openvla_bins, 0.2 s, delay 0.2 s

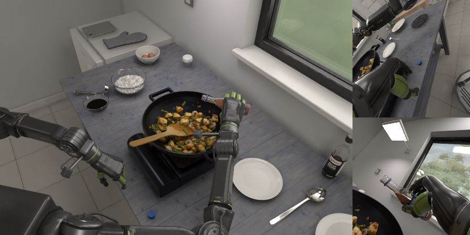R 193 -54 1066, 16 -27 95, 14 -95 -29, 37, tips 18 15 125, 21 68 126, 3 66 126, -12 65 121, -28 59 109. L -214 235 983, 1 72 69, -98 -14 16, 30, tips 15 -16 124, 15 -78 125, 7 -44 74, -10 -40 66, -21 -39 59. Camera 984, -1 -72 -69

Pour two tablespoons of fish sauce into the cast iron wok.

128 128 128 128 128 128 60 128 128 128 128 128 128 128 128 128 128 128 128 128 128 128 128 128 128 128 128 128 80 128 128 128 128 128 128 128 128 128 128 128 128 128 128 128
